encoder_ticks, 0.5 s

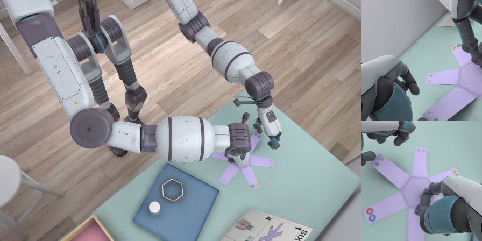R joints 66 13 -69 68 60 -82 38, 688 69 857, -56 -2 -83, 80 23 -55, 0, tips 44 96 117, 40 135 150, 7 50 80. L joints 28 20 -13 91 19 -61 -1, 759 250 836, 14 6 -99, -97 22 -13, 29, tips 23 -24 133, 25 -92 135, 9 -54 93. Torso joints 562. Base. Camera 853 -400 1932, -31 35 -88, 68 73 6
2799,2201,1260,2826,2728,1114,2476,0,44,96,117,40,135,150,7,50,80,2365,2274,1900,3079,2264,1355,2040,29,23,-24,133,25,-92,135,9,-54,93,562,0,0,2048

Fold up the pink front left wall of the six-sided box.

2801,2194,1259,2810,2737,1106,2464,0,45,97,117,43,138,149,7,50,80,2317,2246,1954,3133,2363,1496,2055,28,29,-24,133,24,-92,135,9,-54,93,561,0,0,2048
